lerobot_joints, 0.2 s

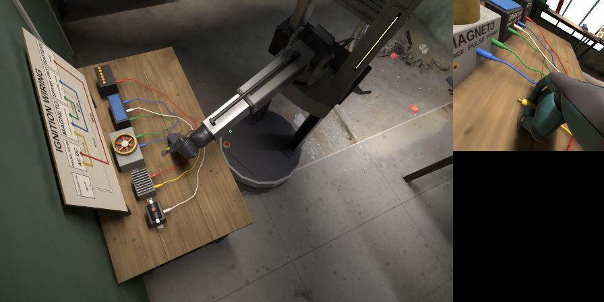R joints 9 73 160 -36 -80 126, 643 -219 814, 21 -5 -98, -53 -85 -7, 0, tips 18 38 103, 20 57 103, 7 32 75, -8 28 67, -17 30 59. Torso joints 695. Base. Camera 977 204 2019, -38 -18 -91, -66 74 14
{"j1.pos": 8.9, "j2.pos": 73.1, "j3.pos": 159.6, "j4.pos": -35.9, "j5.pos": -79.9, "j6.pos": 125.9, "grip.pos": 0, "thumb_x.pos": 17.9, "thumb_y.pos": 37.6, "thumb_z.pos": 103.3, "index_x.pos": 19.6, "index_y.pos": 57.3, "index_z.pos": 103.1, "middle_x.pos": 7.0, "middle_y.pos": 31.6, "middle_z.pos": 74.6, "ring_x.pos": -7.8, "ring_y.pos": 28.0, "ring_z.pos": 67.4, "little_x.pos": -16.7, "little_y.pos": 30.1, "little_z.pos": 58.5, "t1.pos": 695.0, "forward.pos": 0.0, "left.pos": 0.0, "turn_left.pos": 0.0}

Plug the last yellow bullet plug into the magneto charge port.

{"j1.pos": 8.9, "j2.pos": 73.0, "j3.pos": 160.3, "j4.pos": -35.9, "j5.pos": -79.8, "j6.pos": 125.9, "grip.pos": 0, "thumb_x.pos": 20.0, "thumb_y.pos": 54.2, "thumb_z.pos": 92.8, "index_x.pos": 22.4, "index_y.pos": 41.5, "index_z.pos": 91.8, "middle_x.pos": 6.7, "middle_y.pos": 31.6, "middle_z.pos": 72.2, "ring_x.pos": -7.8, "ring_y.pos": 28.1, "ring_z.pos": 64.8, "little_x.pos": -16.7, "little_y.pos": 31.0, "little_z.pos": 57.8, "t1.pos": 694.9, "forward.pos": 0.0, "left.pos": -0.1, "turn_left.pos": 0.0}
